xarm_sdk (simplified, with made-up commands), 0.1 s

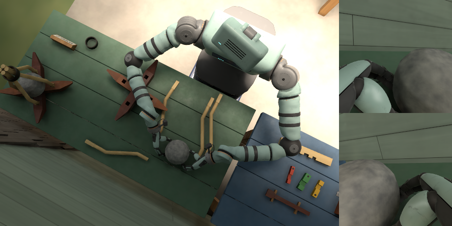R 618 -77 29, -3 81 -58, 100 -1 -6, 54, tips 7 5 104, 14 74 104, 3 70 105. L 620 15 32, -3 -81 -58, -100 -1 6, 54, tips 7 -5 104, 15 -73 105, 3 -71 105. Base. Camera 660 -41 1370, -15 -8 -99, -46 89 -1
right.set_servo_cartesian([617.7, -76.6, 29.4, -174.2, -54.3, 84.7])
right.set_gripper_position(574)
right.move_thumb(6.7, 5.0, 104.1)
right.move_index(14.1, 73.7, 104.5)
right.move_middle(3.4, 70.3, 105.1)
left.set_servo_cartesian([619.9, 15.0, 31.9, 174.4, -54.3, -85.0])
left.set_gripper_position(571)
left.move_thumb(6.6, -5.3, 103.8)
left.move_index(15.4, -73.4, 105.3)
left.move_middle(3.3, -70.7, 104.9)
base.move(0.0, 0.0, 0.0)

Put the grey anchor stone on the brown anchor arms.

right.set_servo_cartesian([615.4, -71.0, 51.0, -174.8, -54.9, 85.7])
right.set_gripper_position(416)
right.move_thumb(15.9, 9.5, 105.1)
right.move_index(17.9, 67.1, 105.6)
right.move_middle(3.6, 70.3, 105.1)
left.set_servo_cartesian([617.6, 9.4, 53.5, 174.7, -54.9, -85.8])
left.set_gripper_position(409)
left.move_thumb(16.5, -10.1, 104.7)
left.move_index(18.4, -67.6, 106.1)
left.move_middle(3.4, -70.9, 105.0)
base.move(0.0, 0.1, 0.0)
